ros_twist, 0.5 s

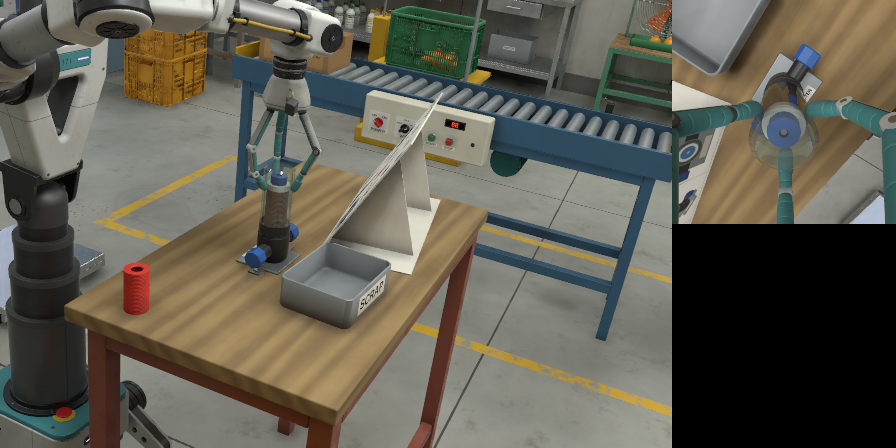R 484 105 164, 0 0 -100, -100 -8 0, 50, tips 0 -31 198, 26 16 199, -27 18 199. Camera 1107 -1084 704, -35 84 -41, 89 43 12

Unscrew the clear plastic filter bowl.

twist: {linear: {x: 0.001, y: 0.001, z: 0.001}, angular: {x: 0.01, y: 0.01, z: 2.04}}
gripper: {position: 0.036}
thumb: {thumb_x: 0.000, thumb_y: 0.000, thumb_z: 0.000}
index: {index_x: 0.000, index_y: 0.000, index_z: 0.000}
middle: {middle_x: 0.000, middle_y: 0.000, middle_z: 0.000}
